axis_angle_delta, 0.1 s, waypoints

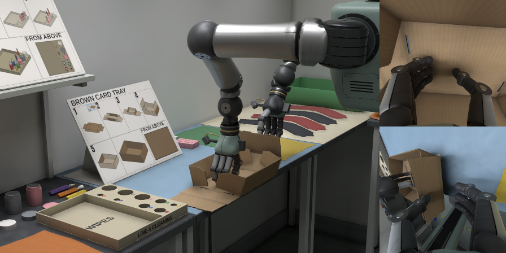R 459 -195 102, 4 57 -82, -6 -82 -57, 50, tips 0 -35 145, 23 33 147, 0 33 147, -23 33 147. L 470 43 21, 0 3 -100, -8 -100 -3, 39, tips 0 29 145, 23 -28 147, 0 -28 146, -23 -28 147. Base. Camera -358 1613 646, 51 -82 -25, -85 -52 -1

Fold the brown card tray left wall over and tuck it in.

right position: 0.3 3.9 0.5; rotation: -0.99 0.12 -0.02 2.4; gripper: 5.0; thumb: 0.0 0.0 0.0; index: 0.0 0.0 0.0; middle: 0.0 0.0 0.0; ring: 0.0 0.1 0.0
left position: -0.1 0.1 -0.7; rotation: 0.98 0.13 0.13 1.1; gripper: 4.7; thumb: 0.0 0.7 0.2; index: 0.0 -0.1 0.0; middle: 0.0 -0.1 0.0; ring: 0.0 -0.1 0.0
base: 0.0 0.0 0.0
